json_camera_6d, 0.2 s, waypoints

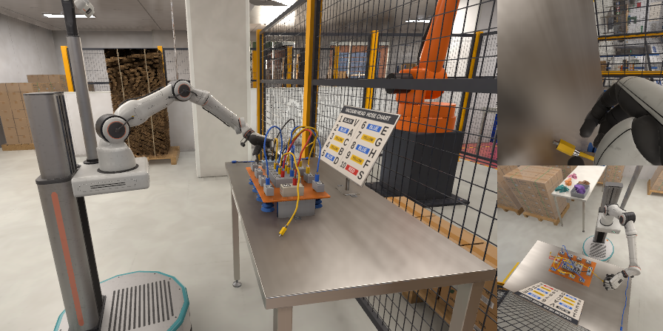R 103 -1 1591, 8 86 -50, 100 -5 7, 17, tips 24 40 155, 24 94 157, 8 62 105, -14 57 94, -30 55 85. Base. Camera 1368, -1 -96 -28
{"arm": {"position": [0.103, -0.001, 1.591], "rotation": [-0.039, 0.502, 0.864, 0.996, -0.046, 0.072], "gripper": 0.017, "thumb": [0.024, 0.040, 0.155], "index": [0.024, 0.094, 0.157], "middle": [0.008, 0.062, 0.105], "ring": [-0.014, 0.057, 0.094], "little": [-0.030, 0.055, 0.085]}, "base": [0.000, 0.000, 0.000]}

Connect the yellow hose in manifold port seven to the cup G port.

{"arm": {"position": [0.104, 0.021, 1.584], "rotation": [-0.030, 0.539, 0.841, 0.996, -0.054, 0.071], "gripper": 0.018, "thumb": [0.024, 0.040, 0.155], "index": [0.025, 0.093, 0.157], "middle": [0.008, 0.062, 0.105], "ring": [-0.014, 0.057, 0.094], "little": [-0.030, 0.055, 0.084]}, "base": [-0.001, 0.000, 0.000]}
